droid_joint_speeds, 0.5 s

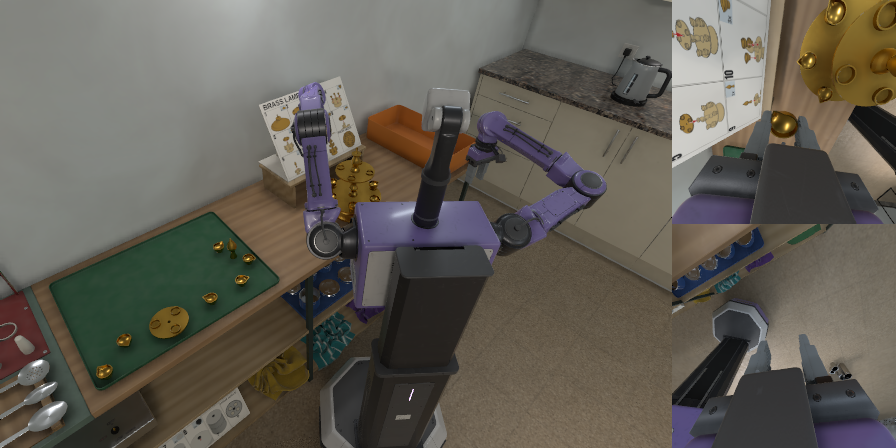R joints 118 68 78 109 -31 -125 60, 456 -308 1029, 0 0 -100, 42 -91 0, 42. L joints 144 6 4 70 18 -88 -22, 596 270 1056, 0 1 -100, -76 -65 -1, 36. Torso joints 697. Base. Camera -675 296 1832, 74 -8 -67, -7 -100 4

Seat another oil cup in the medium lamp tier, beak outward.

[0.00, 0.00, 0.00, 0.01, 0.00, 0.00, 0.00, 0.55, -0.40, -0.38, 0.23, -0.81, 0.28, -0.52, 0.45, 1.00, 0.000, 0.000, 0.000, 0.000]
